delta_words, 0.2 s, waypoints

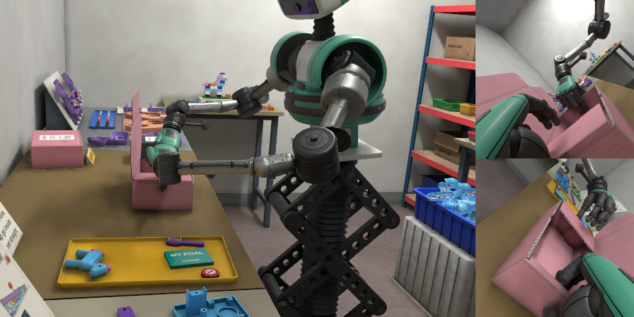R -198 452 1532, -21 96 -16, 10 -14 -99, 3, tips 14 29 123, 24 47 124, 6 47 125, -10 43 56, -22 42 51. L -176 394 1318, -24 73 64, 9 67 -74, 57, tips 15 -6 126, 23 -77 125, 6 -80 124, -10 -40 63, -21 -39 57. Base. Camera 495, 2 25 97, 100 -6 0

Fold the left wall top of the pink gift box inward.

R right 1 down 10 near 1 tipright 1 close 3t504526491i495489495m498485491r500500500l500500500 L left 1 down 2 near 1 tipaway 0 close 1t500500499i501499500m500499500r500500498l500500498 B500500500
